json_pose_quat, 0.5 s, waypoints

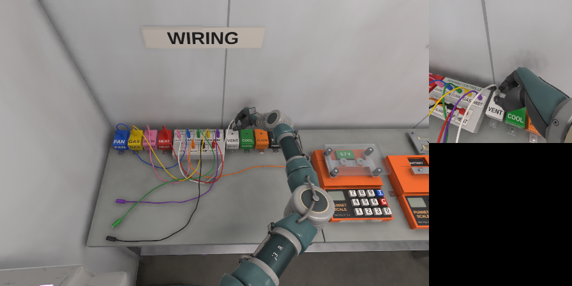R 713 -280 110, -1 59 -81, 100 0 -2, 2, tips 15 35 124, 16 59 125, 7 45 62, -10 43 56, -22 42 51. Base. Camera 114 -176 910, 54 -2 -84, -2 -100 1
{"arm": {"position": [0.713, -0.280, 0.110], "rotation": [0.225, -0.674, -0.670, -0.214], "gripper": 0.002, "thumb": [0.015, 0.035, 0.124], "index": [0.016, 0.059, 0.125], "middle": [0.007, 0.045, 0.062], "ring": [-0.010, 0.043, 0.056], "little": [-0.022, 0.042, 0.051]}, "base": [0.000, 0.000, 0.000]}

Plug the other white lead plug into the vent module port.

{"arm": {"position": [0.720, -0.276, 0.097], "rotation": [0.233, -0.670, -0.667, -0.226], "gripper": 0.000, "thumb": [0.017, 0.050, 0.119], "index": [0.019, 0.043, 0.120], "middle": [0.006, 0.045, 0.063], "little": [-0.021, 0.041, 0.051]}}
